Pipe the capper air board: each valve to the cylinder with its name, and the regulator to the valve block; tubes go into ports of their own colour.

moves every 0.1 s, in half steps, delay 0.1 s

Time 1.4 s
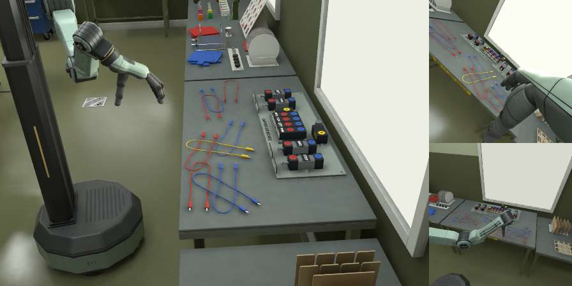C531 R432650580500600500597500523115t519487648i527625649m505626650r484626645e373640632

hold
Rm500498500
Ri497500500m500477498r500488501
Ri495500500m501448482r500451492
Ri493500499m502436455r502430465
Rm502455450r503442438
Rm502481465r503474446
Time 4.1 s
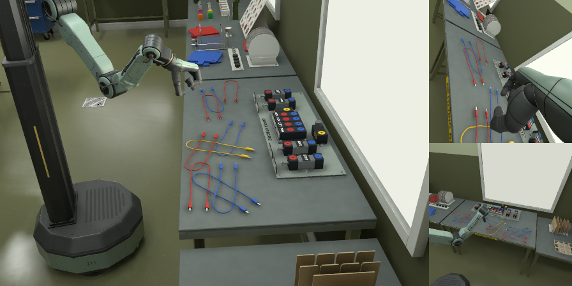C531 R472678655520598492566492575017t522529629i524579630m508553589r486549579e390676676

R535534603498468496500t500502500i499504502m500500501r500500501
R533536604498470496500
R531536605497470499500
R529534606498470501500
R528534607498470501500
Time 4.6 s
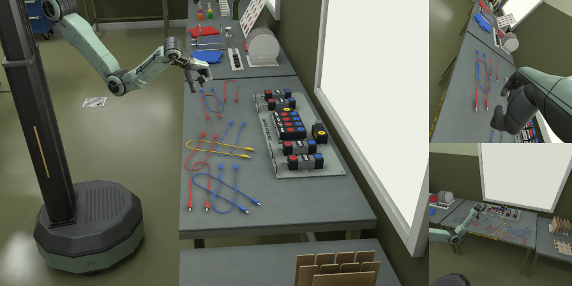C531 R481687681523597495544494590015t522532628i523580630m508552589r486549580e394678687

R525536606498472501500
R522536605498472501500
R519536607498474501500
R517536608499476503500
R514538607499476503500
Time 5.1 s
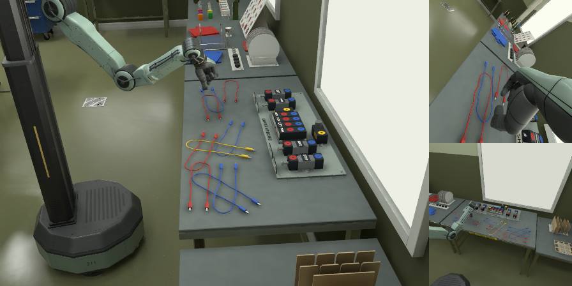C531 R488698711522597499518497598015t522532628i523580630m508553589r486549580e399678701

R513538608497478504500
R512540606498480505500
R512544606498482505500
R511544588500486504500
R512542563499492503500
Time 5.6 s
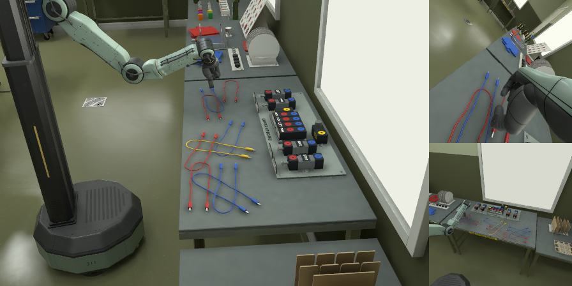C531 R491709741517599500497500600015t522532628i523580630m508553589r486549580e405675714

R510536537501496502500
R507524519
R504512507
R501504502500502500500
hold
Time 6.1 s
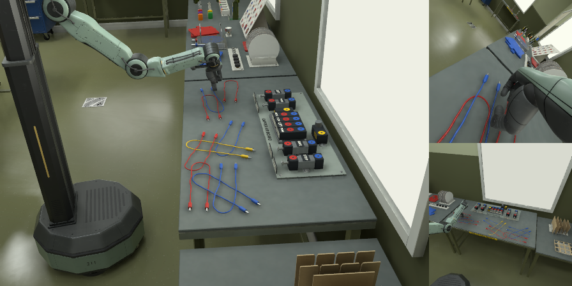C531 R493718752515599501493500600015t522532628i523580630m508553589r486549580e407673719

hold
R473520496500494500500
R452540493500490500500
R462542497
R487532500
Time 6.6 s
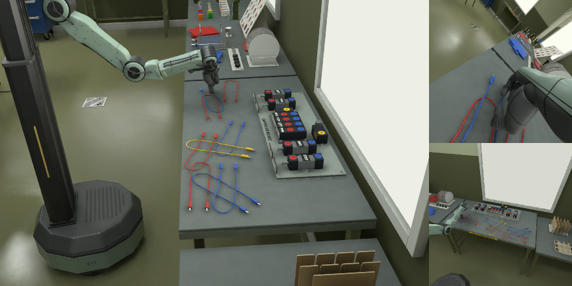C531 R487723751515599501489500599015t522532628i523580630m508553589r486549580e401678719

R500524500
R502518499
hold
R499508498
hold
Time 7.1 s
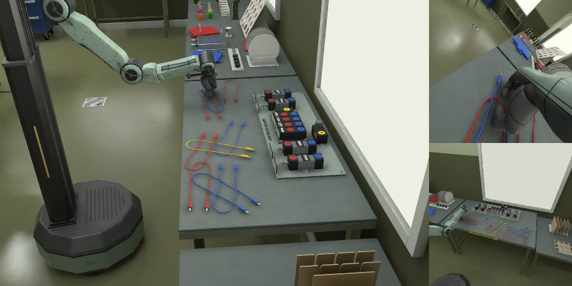C531 R487727751515599502489500599014t522532628i523579629m508553589r486549580e401679719

Ri500501502
Rt500499500i499502502
R500504500i499503503
R500502500
Ri499503503
Ri499503502
Ri499504502
hold
Rt500501500i500500501
Rt500504501i500496501
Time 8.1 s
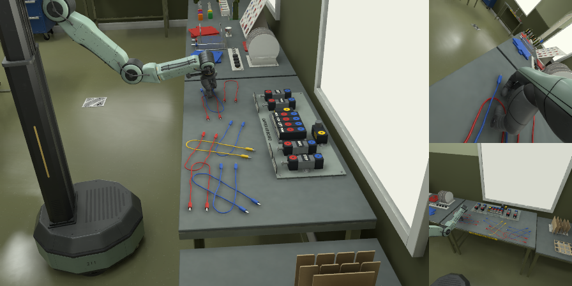C531 R487727751515599502489500599015t522532628i523580630m508553589r486549580e401679719

Rt500504500i500495500
Rt500504500i501495500
Ri501495500
Rt500502500i500496501
Rt500502500i500496501
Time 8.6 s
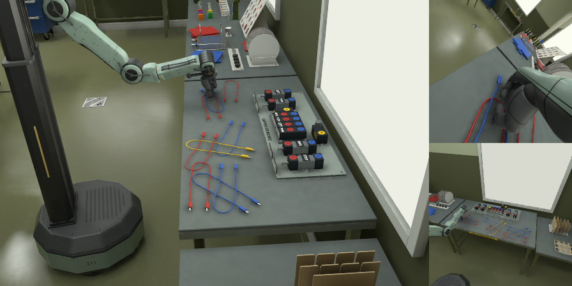C531 R487727751515599502489500599007t522537629i524573630m508553589r486549580e401679719

Rt500503500i500496501
Rt500503500i501496501
Rt500503500i501496501
Rt500504500i500496501
Rt500504500i500496501
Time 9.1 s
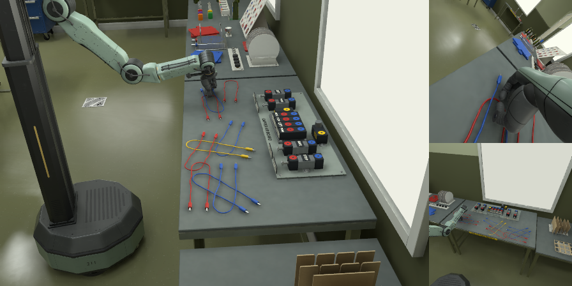C531 R487727751515599502489500599000t522541629i525567630m508553589r486549580e401679719

Rt500504500i500496501
Rt500504500
Rt500504500
Rt500504500i500498500
Rt500505499i501496499
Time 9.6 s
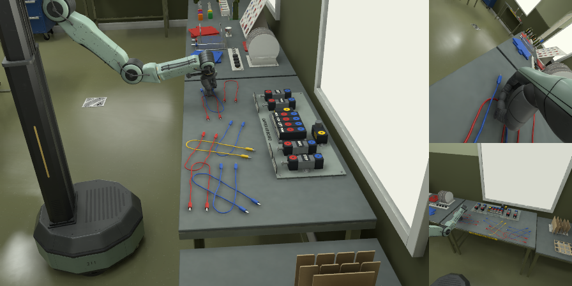C531 R487727751515599502489500599000t522546629i525563630m508553589r486549580e401679719

Rt500505499
Rt500502499i500499500
R499504498t500504497i500496498m500500498r500500498
R499498498t501508495i501492496m500500496r500500496
R500488500t501512493i502489493
R500474500m500500496r500500496
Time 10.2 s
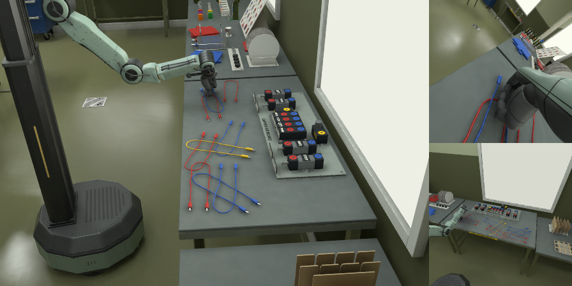C531 R486726751515599501489500599000t522547629i525563631m508553587r486549578e401679719

R501458502501500497500t501509495i501492495m500500496r500500497
R501434506502500490500t499506496i498495497m500500496r500500497
R501412511505500484500m500500496r500501497
R501404515505500484500m500500496r500501497
R501404520505500484500t501508496i501493496r500501497
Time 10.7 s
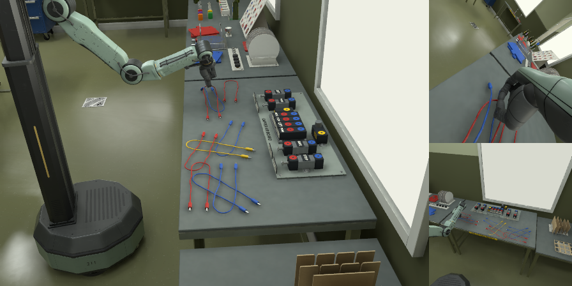C531 R487711753522598503489499599000t523547629i526562631m508553581r486549572e400679719

R503404523505498484500t501509495m500501497r500501497
R504406521505500484500t501510495i501491495
R502404517506500486500t501511494i501490494m500501498r500501498
R500402513506498486500t502512493i502489493r500501499
R501404511506498486500t501511494i502490494r500501499
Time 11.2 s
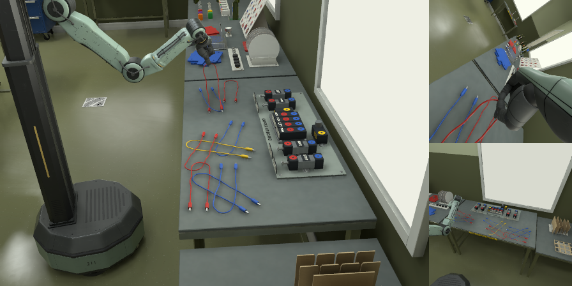C531 R488682758538592509488495599000t522547629i525562631m508554576r486551568e404676721

R501404511506500486500t502513493i502489493
R502404508507500483500t501511494i501491494
R501406506507500483500t500510495i500492495
R500422504504500487500t499509495
R500442504502500490500t499508496i499494496
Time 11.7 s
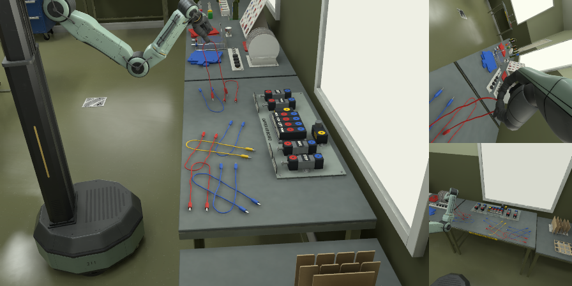C531 R489657761551585514487492599000t524547630i528562631m508554576r486552567e409671721

R500464504502498495500t501506497i501495497
R501478502
R500490500t501506496
hold
hold
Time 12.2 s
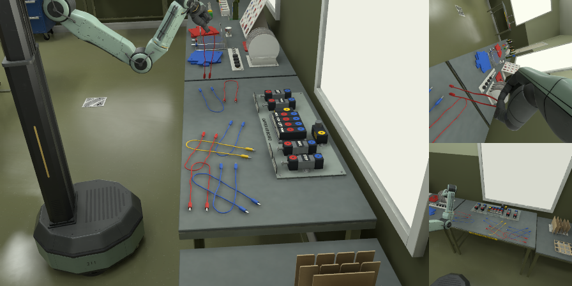C531 R489647762555582515486491599000t522547630i525563631m508554576r486552567e412667721

hold
hold
hold
hold
hold
